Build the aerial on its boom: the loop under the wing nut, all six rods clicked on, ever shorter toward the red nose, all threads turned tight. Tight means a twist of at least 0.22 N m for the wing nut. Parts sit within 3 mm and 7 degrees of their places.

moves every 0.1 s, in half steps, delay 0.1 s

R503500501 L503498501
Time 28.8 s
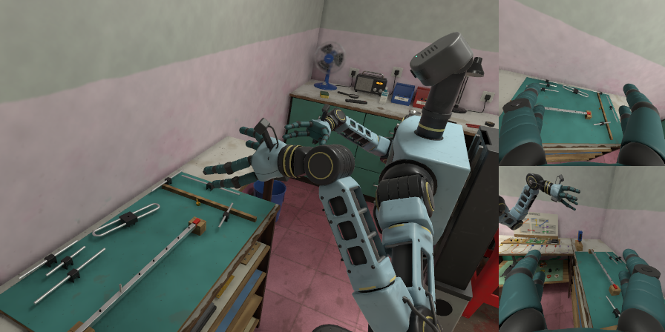C528 R550607506440507421420489559112t519434631i519566631m481566631r481434631e653635558 L494579411424529558548465580112t519566631i519434631m481434631r481566631e570618340

B503499496
B511498485
R501500502 L501500502 B522495470
B533492456
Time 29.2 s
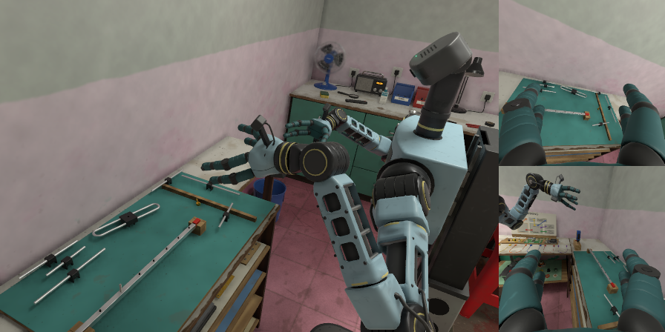C528 R551606510437507422422488562112t519434631i519566631m481566631r481434631e653635558 L491578416426529561551465579112t519566631i519434631m481434631r481566631e566618342

B542490445
B548488436
B552486430
B554485427
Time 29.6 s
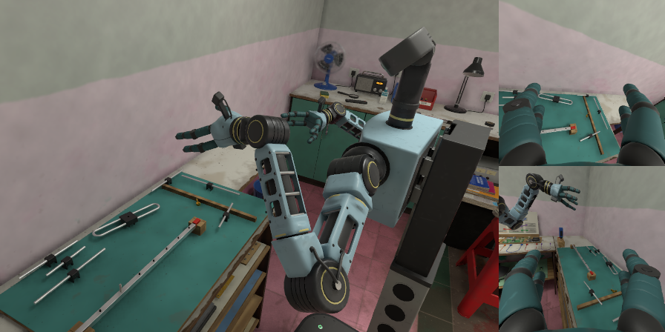C528 R548607536425507434434489574112t519434631i519566631m481566631r481434631e658635565 L473579454438529573564465569112t519566631i519434631m481434631r481566631e537618365

B554485427
B551486431
B546488439
B538490449
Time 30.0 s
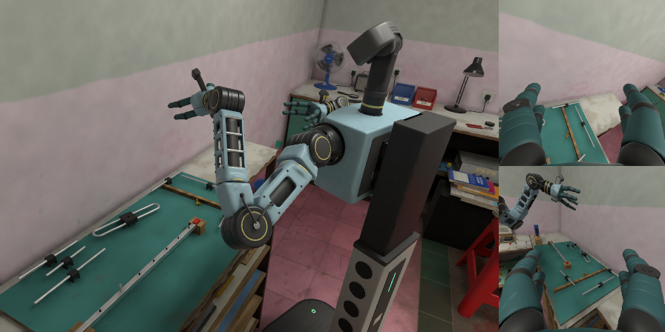C528 R552607568413507452451489587112t519434631i519566631m481566631r481434631e666635572 L461579504455529584577465554112t519566631i519434631m481434631r481566631e505618403

B529493461
B519496475
B508499489
hold
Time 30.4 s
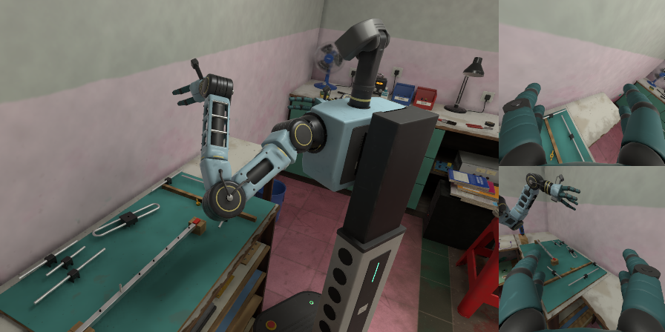C528 R556607583408507461460489591112t519434631i519566631m481566631r481434631e671634575 L460579528463529588582465546112t519566631i519434631m481434631r481566631e491619427

hold
hold
hold
hold
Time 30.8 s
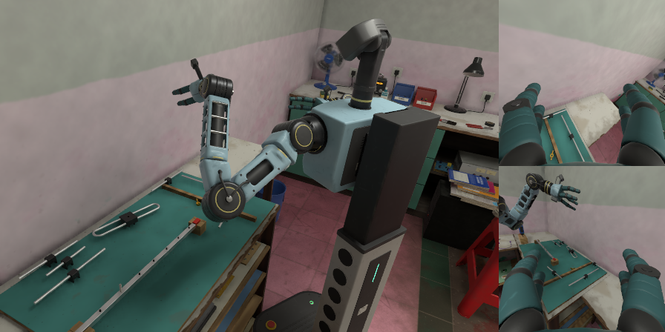C528 R556607581408507461460488591112t519434631i519566631m481566631r481434631e671634575 L460579527463529588582465545112t519566631i519434631m481434631r481566631e490618427

hold
hold
R502498496
hold
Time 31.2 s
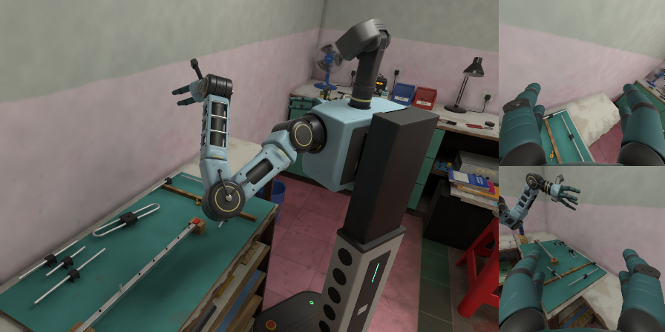C528 R556607582408507461460489591112t519434631i519566631m481566631r481434631e671635575 L460579527463529588582465546112t519566631i519434631m481434631r481566631e490618427

hold
L502492499t500494500i500506500m500506500r500494500
L500488496t500488500i500512500m500512500r500488500
L489498490496498500500t500488500i500512500m500512500r500488500
L476520484490496499500t500489500i500511500m500511500r500489500
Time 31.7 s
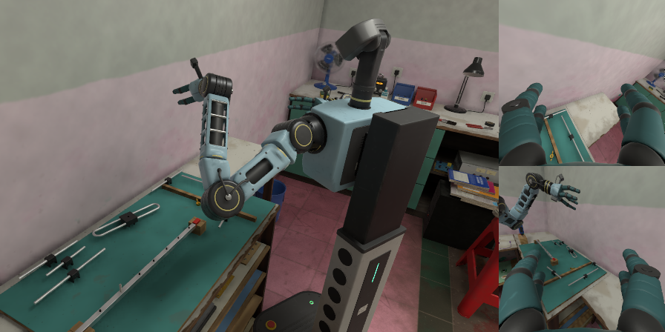C528 R556607582408507461460489591112t519434631i519566631m481566631r481434631e671634575 L460578527463529588582465546105t519560631i519439631m481439631r481561631e490618428

L457560475482494497500t500489500i500511500m500511500r500489500
L440598467476492496500t500489500i500511500m500511500r500489500
L429624461472492496500t500489500i500511500m500511500r500489500
L425634459470490497500t500489500i500511500m500511500r500489500e542520477
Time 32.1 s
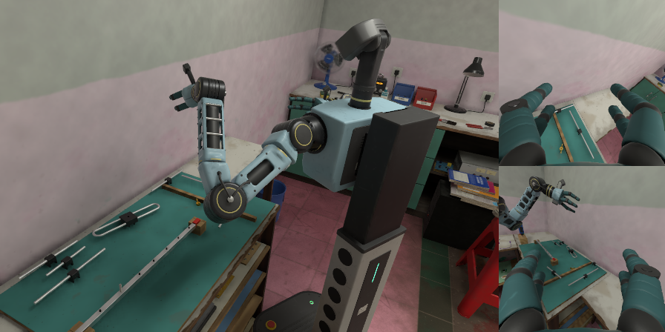C528 R556607582408507461460489591112t519434631i519566631m481566631r481434631e671634575 L453587524461537584580468551078t519546631i519452631m481452631r481548631e492620426

L427638458469490496500t500500499i500501500m500501500r500499500e536510478
L427638458469490496500t500491499i500513499m500513499r500487499e528502480
L425638459469490496500t500496500i500504500m500504500r500496500e517496485
L425640459469490496500i500504500m500504500r500496500
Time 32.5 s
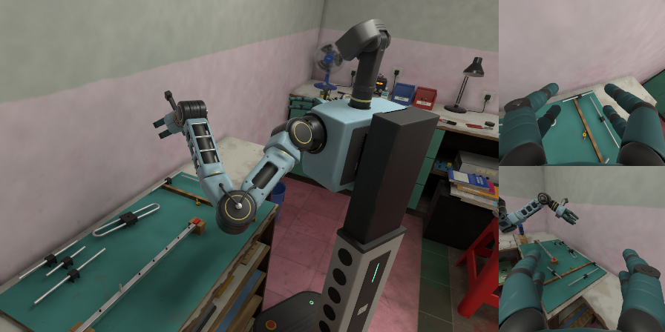C528 R556607582408507461460489591112t519434631i519566631m481566631r481434631e671635576 L439611517458552574576476560063t519539631i519460631m481460631r481540631e499623423

L425640459468490494500t500491499i500512498m500512498r500487498
L425640459468490494500t500501500i500501500m500501500r500499500
L425638459471488494500t500502500
L425638459471488494500
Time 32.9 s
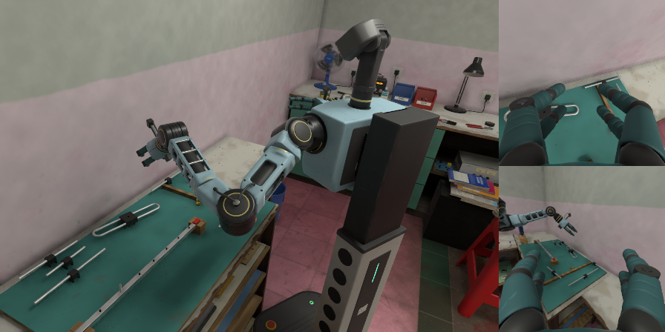C528 R556607582408507461460489591112t519434631i519566631m481566631r481434631e671635576 L426636510457566561572484567043t519530631i519470631m481470631r481529631e499621422

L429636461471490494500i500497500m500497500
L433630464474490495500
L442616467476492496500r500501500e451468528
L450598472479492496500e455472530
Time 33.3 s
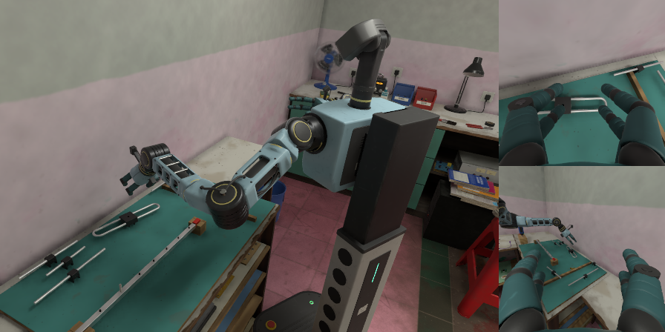C528 R556607582408507461460489591112t519434631i519566631m481566631r481434631e671635576 L413661503457577547568493573052t519535631i519466631m481466631r481534631e493618425

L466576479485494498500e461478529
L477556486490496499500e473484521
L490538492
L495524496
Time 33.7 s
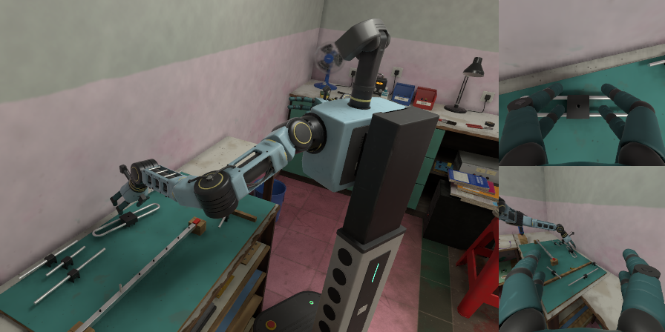C528 R556607582408507461460489591112t519434631i519566631m481566631r481434631e671634575 L406677499458583537565499576053t519535631i519466631m481466631r481534631e486614430

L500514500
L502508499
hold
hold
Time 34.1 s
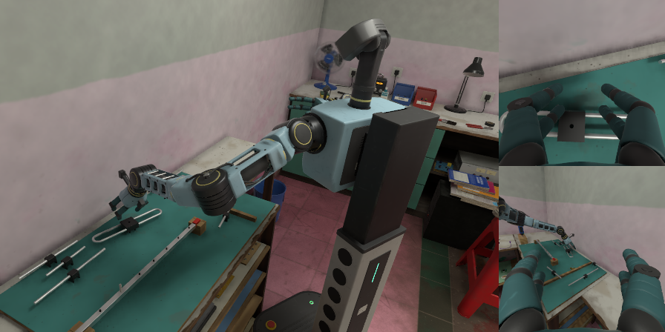C528 R556607582408507461460489591112t519434631i519566631m481566631r481434631e671635575 L405681498458583537565500576053t519535631i519466631m481466631r481534631e485614431

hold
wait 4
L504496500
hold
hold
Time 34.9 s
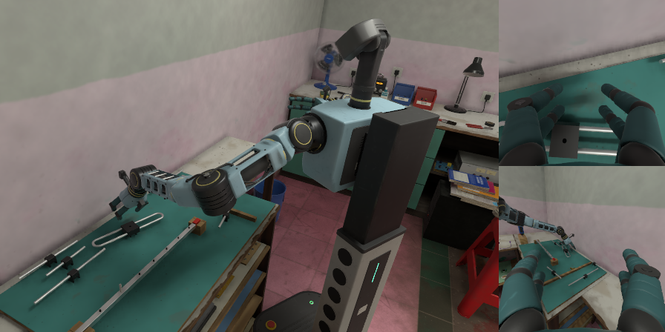C528 R556607582408507461460489591112t519434631i519566631m481566631r481434631e671635575 L405681498458583537565500576053t519535631i519466631m481466631r481534631e485614431

hold
L502490499
L502482496
L508472483500502500500
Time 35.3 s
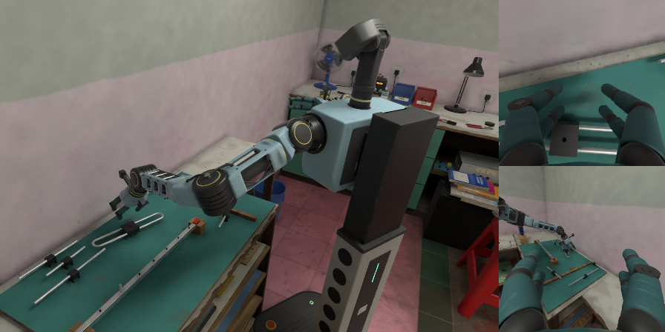C528 R556607582408507461460489591112t519434631i519566631m481566631r481434631e671635575 L405680498458583537565500576053t519535631i519466631m481466631r481534631e485614430

L516470464500504500500
L523478446500506500500
L524492436500508500500
L520508445
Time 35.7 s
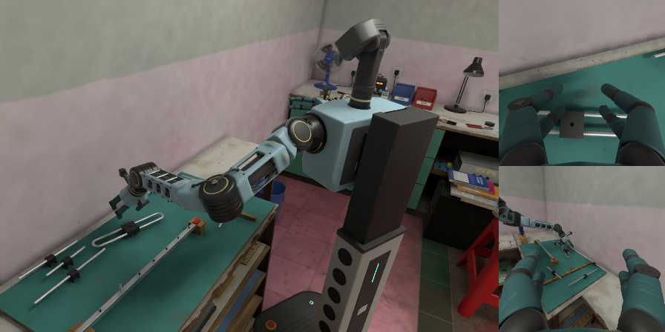C528 R556607582408507461460489591112t519434631i519566631m481566631r481434631e671635575 L408676492459583538567499574053t519535631i519466631m481466631r481534631e489615426

L515518463498504501500
L509522480498502501500
L504518491
L502512496
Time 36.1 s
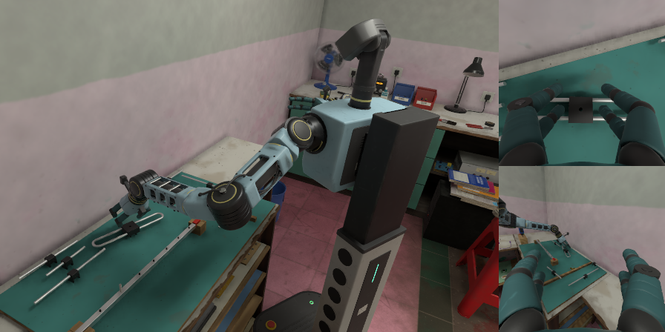C528 R556607582408507461460489591112t519434631i519566631m481566631r481434631e671635576 L410679486459583538569500572053t519535631i519466631m481466631r481534631e495618423

L503506498
hold
L502500499
L502500499
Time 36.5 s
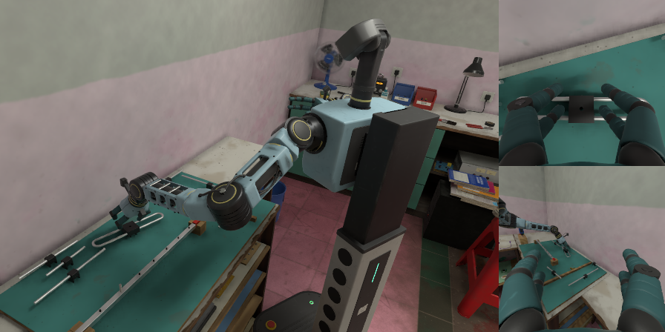C528 R556607582408507461460489591112t519434631i519566631m481566631r481434631e671635576 L410680485459583538569500572053t519535631i519466631m481466631r481534631e495618423

hold
hold
L502504499
L502512499
L500520500
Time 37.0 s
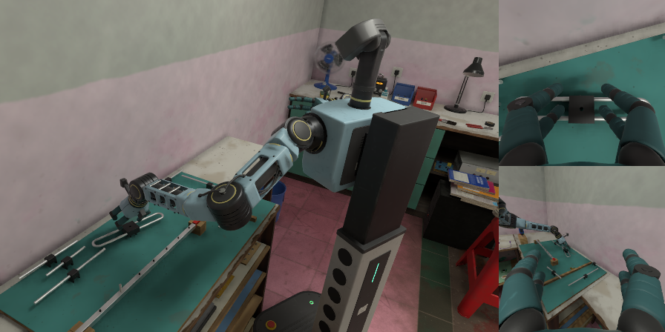C528 R556607582408507461460489591112t519434631i519566631m481566631r481434631e671635576 L410681485459583538569500572053t519535631i519466631m481466631r481534631e495618423

L500524500
L503520501
L503512501
hold
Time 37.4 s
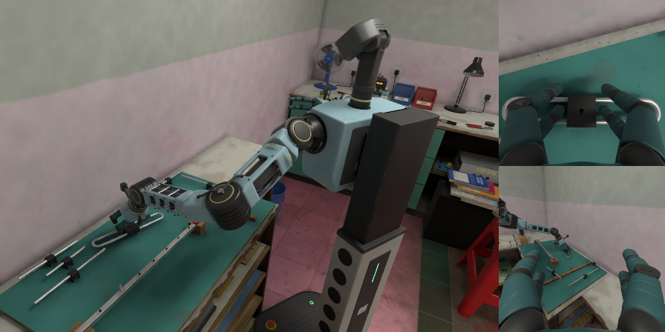C528 R556607582408507461460489591112t519434631i519566631m481566631r481434631e671635575 L410685486459583538569500572053t519535631i519466631m481466631r481534631e494619424

L502500499
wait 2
Lm500512500r500488500
Lm500515499r500485499
Lm500515498r500485498
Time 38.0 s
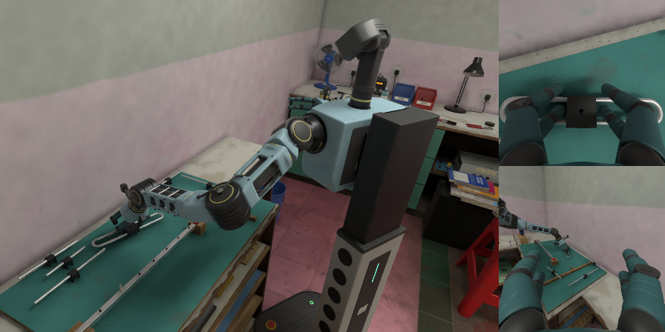C528 R556607582408507461460489591112t519434631i519566631m481566631r481434631e671635576 L410686486459583538569500572053t519535631i519466631m481467631r481533631e494619424

Lm500516497r500484497
Lm500517496r500483496
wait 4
L502490499
L503480498
L504460491500494500500
